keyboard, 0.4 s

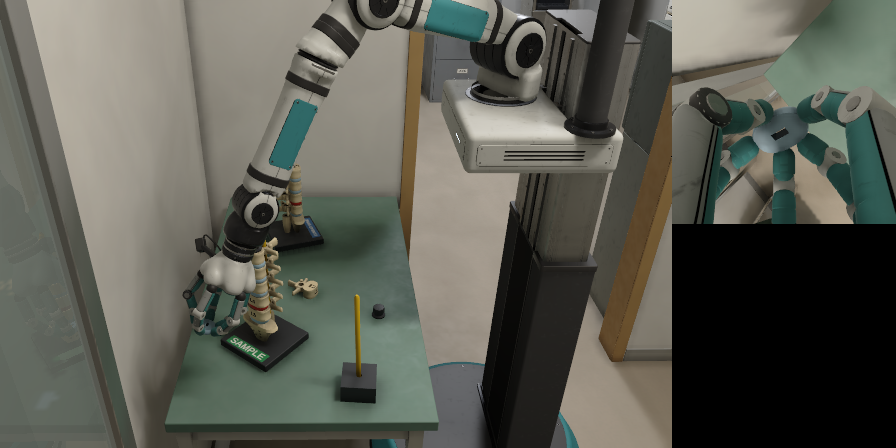R -240 762 912, -38 90 -22, 92 34 -19, 26, tips 0 -27 147, 28 -9 146, 11 15 146, -11 15 146, -27 -9 146. Base. Camera 1679, 0 51 86, 100 0 0

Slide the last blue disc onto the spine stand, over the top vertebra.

> a29 r79 w67 k11 e20 j5 x14 middle 1 -1 1 little 1 -1 0
